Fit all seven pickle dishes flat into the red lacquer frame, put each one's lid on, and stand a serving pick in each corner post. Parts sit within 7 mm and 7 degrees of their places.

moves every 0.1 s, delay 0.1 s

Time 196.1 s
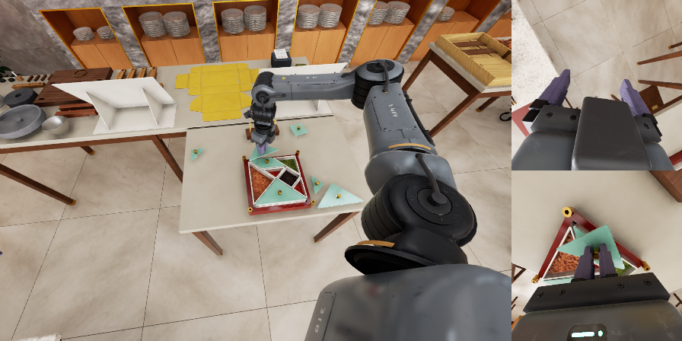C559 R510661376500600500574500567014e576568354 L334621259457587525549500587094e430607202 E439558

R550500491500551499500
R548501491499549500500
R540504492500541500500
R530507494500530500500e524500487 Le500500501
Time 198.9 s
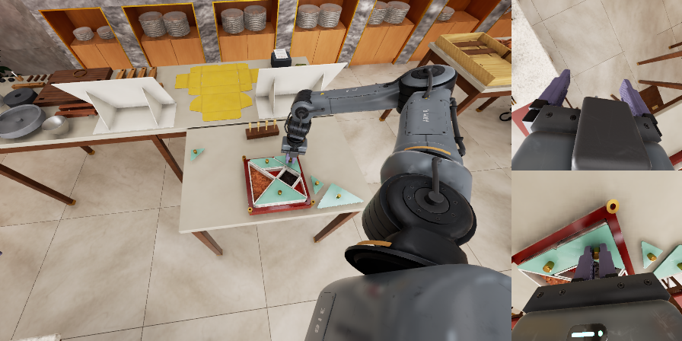C559 R535672371500600500599500486014e594567347 L334621259456587524549500587094e430607202 E439558

R500494501
R500496500
hold
R500499500
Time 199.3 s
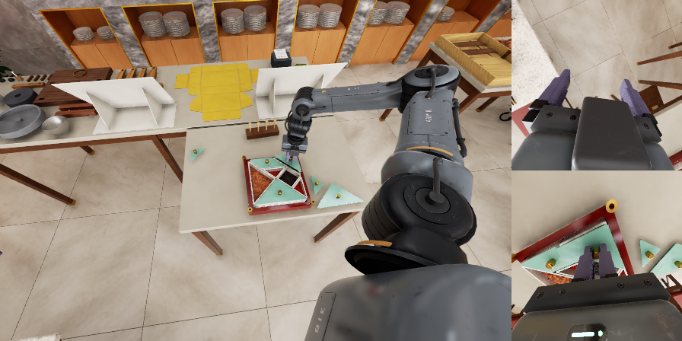C559 R535670371500600500599500486014e595567346 L334621259456587524549500587094e430607202 E439558

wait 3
R499502501
R499504501
R500504500
R500503500
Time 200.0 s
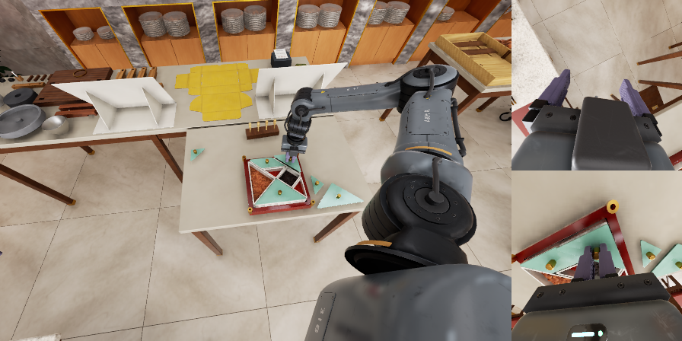C559 R535671371500600500599500486014e594567347 L334620259456587524549500587094e430607202 E439558

R500503500
R500503501
hold
R500501500
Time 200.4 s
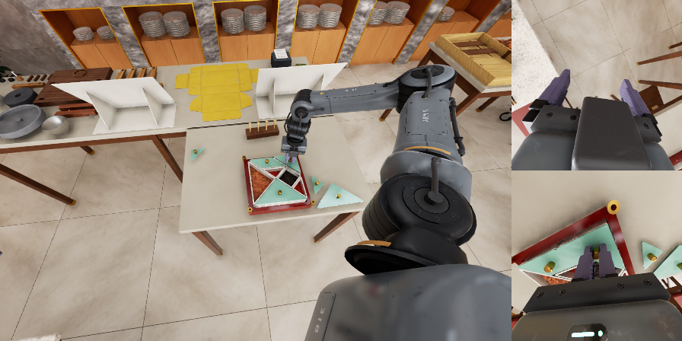C559 R535672372500600500599500486014e594567347 L334621259456587524549500587094e430607202 E439558

hold
hold
hold
R500500500500500500512
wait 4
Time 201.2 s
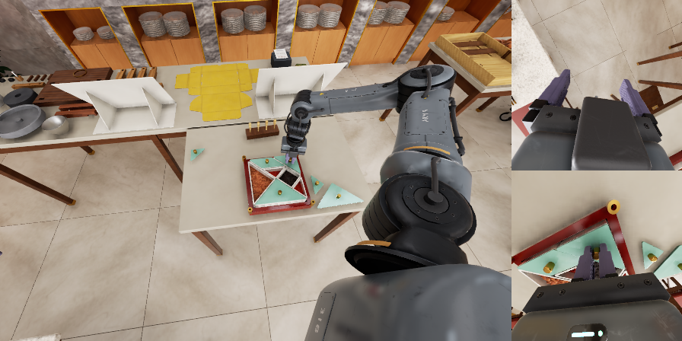C559 R535673372500600500599500486014e594567347 L334621259456587524549500587094e430607202 E439558

hold
R501497503500500500505
R503492508501499500500
R507491521502498500500
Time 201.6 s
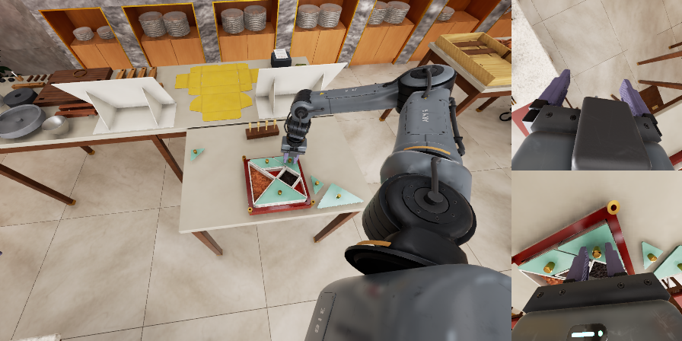C559 R535672372500600500599500486031e594567347 L334621259456587524549500587094e430607202 E439558

R513494538504496499500
R517498552505495499500
R518499559506494500500
R519500560506494500500
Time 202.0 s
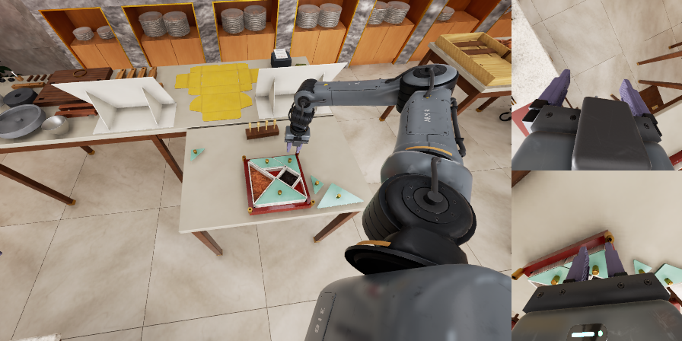C559 R540670387501600505600500491031e594567347 L334621259456587524549500587094e430607202 E439558

R519500560506494500500
R519500561506494500500
R519500560507494500500
R516501553506495500500
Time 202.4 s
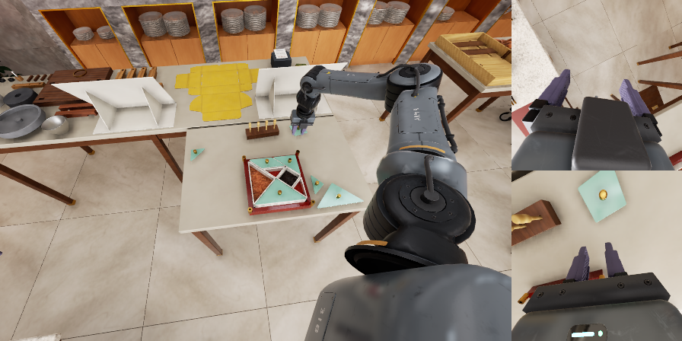C559 R549669414500599513600500500031e587568350 L334621259456587524549500587094e430607202 E439558

R513505541505496500500
R508511526
R504518511502499500500e485506505
R500518502
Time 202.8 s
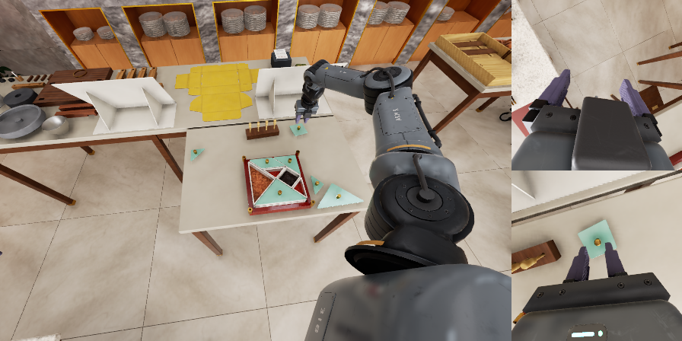C559 R555672432499598520600500506031e577572354 L334621259456587524549500587094e430607202 E439558

R499512500
R501506500
hold
hold
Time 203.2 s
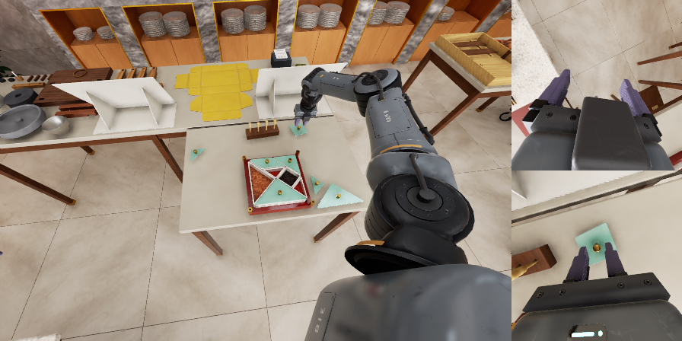C559 R555678433499598521600500507031e574574354 L334621259456587524549500587094e430607202 E439558

hold
R499503501
R499507501
R500514500
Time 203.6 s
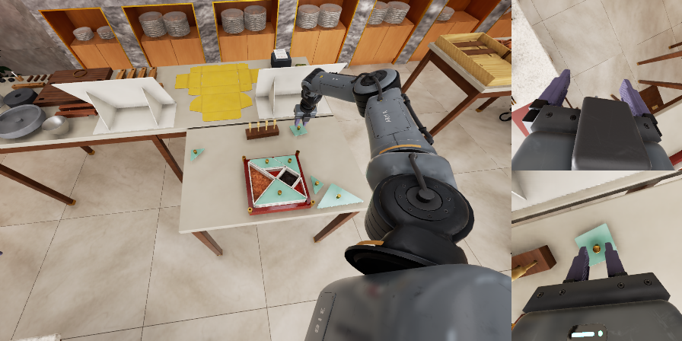C559 R555678433498598521600500507031e574574354 L334621259457587524549500587094e430607202 E439558

R501519499500500500469
R500516499
R500509500
R500503501
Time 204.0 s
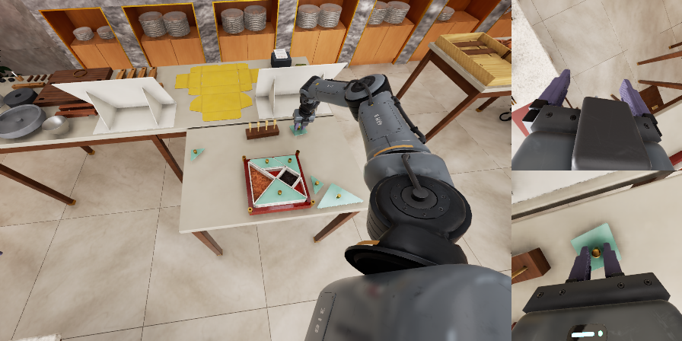C559 R555685433498598521600500507015e570578355 L334621259456587524549500587094e430607202 E439558

hold
hold
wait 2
R500494500
R500485499
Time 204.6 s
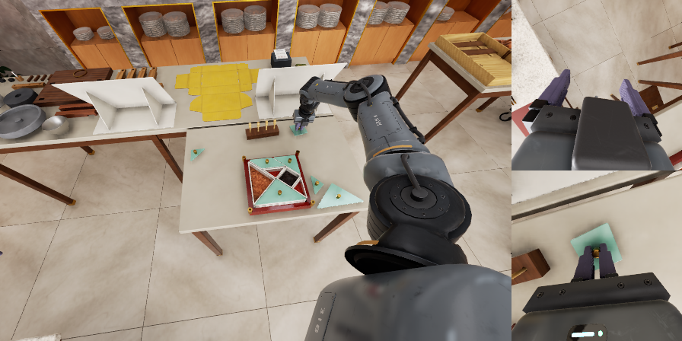C559 R555685433498598521600500507014e570578355 L334621259456587524549500587094e430607202 E439558

R500468498
R498455493500499500500
R494455477499495500500
R489462460499491500500
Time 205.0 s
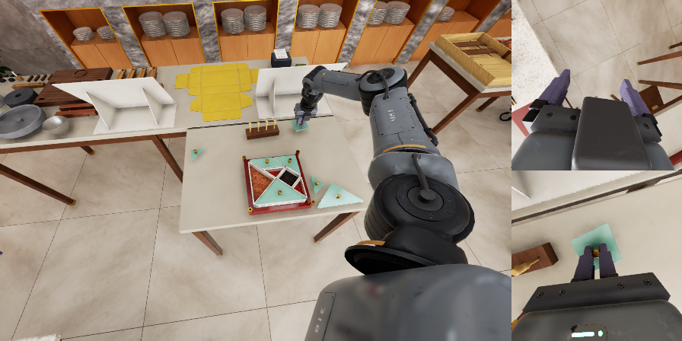C559 R554673431498598521600500507014e578571353 L334621259456587525549500587094e430607202 E439558

R485477445499489500500
R483491437499487500500e539495479
R482498434500486500500e532498480
R481500434500486500500e527499481
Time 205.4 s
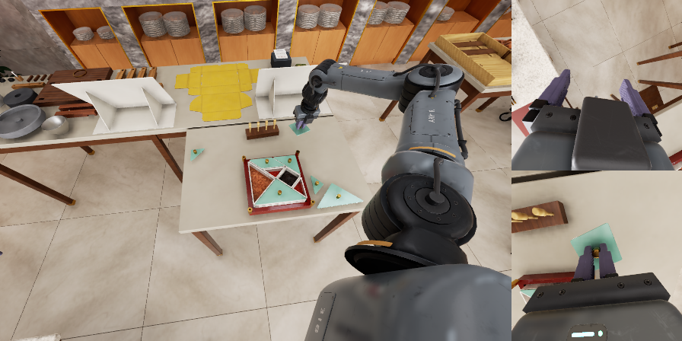C559 R548662410495598520597500523014e597566345 L334621259457587525549500587094e430607202 E439558

R481500434499486500500e521499485
R482500434499486500500e516499487
R482500434499486500500e512498491
R483501434499487500500e507499493
